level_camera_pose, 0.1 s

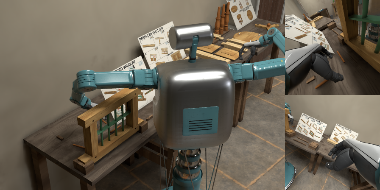R 612 1034 2107, -31 93 -18, -73 -11 68, 23, tips 15 28 125, 24 66 125, 6 66 125. L -235 1304 1844, 22 95 -21, -63 -3 -78, 46, tips 15 -4 125, 15 -85 121, 6 -44 74. Base. Camera 1387, 0 52 85, 100 0 0
R653758777469593482427489568023t500500500i500500500m500500500 L441826711522595479437497422046t500500500i500500500m500500500 B500500500

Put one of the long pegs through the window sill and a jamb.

R653758777470593481427490568024 L433832717523593470435492425035t500491488i501510487m500500499
